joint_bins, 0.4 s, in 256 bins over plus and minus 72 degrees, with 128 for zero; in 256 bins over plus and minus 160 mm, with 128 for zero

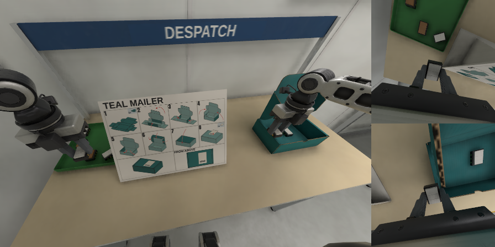R joints 80 72 -86 98 86 -85 19, 425 -386 935, 0 1 -100, 13 -99 -1, 33. L joints 92 77 -92 127 90 -90 65, 338 300 984, 1 0 -100, 25 -97 0, 33. Torso joints 435. Base. Head -3 46. Camera 120 -4 1310, 70 -4 -72, -6 -100 0

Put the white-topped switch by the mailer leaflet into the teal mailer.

122 121 128 88 130 135 95 46 126 93 123 139 123 134 170 46 128 128 128 128 128 128
